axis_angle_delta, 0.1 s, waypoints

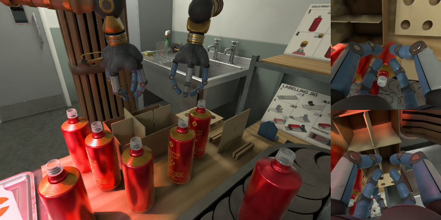R 468 -53 268, -14 18 -97, -61 76 22, 32, tips 0 -26 179, 26 0 179, 0 26 179, -25 0 179. L 538 154 251, 1 -15 -99, -74 66 -11, 29, tips 0 25 179, 25 0 179, 0 -24 178, -24 0 179. Base. Camera 1022 -260 519, -73 48 -49, 54 84 1

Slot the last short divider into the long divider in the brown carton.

right position: 2.0 0.4 2.7; rotation: 0.54 0.63 -0.55 8.8; gripper: 3.2; thumb: 0.0 0.0 0.0; index: 0.0 0.0 0.0; middle: 0.0 0.0 0.0; ring: 0.0 0.0 0.0
left position: 3.4 4.3 -0.9; rotation: 1.00 0.07 -0.02 2.2; gripper: 2.8; thumb: 0.0 0.0 -0.1; index: 0.0 0.0 -0.1; middle: 0.0 0.0 0.0; ring: -0.1 -0.1 0.0
base: 0.0 0.1 0.0
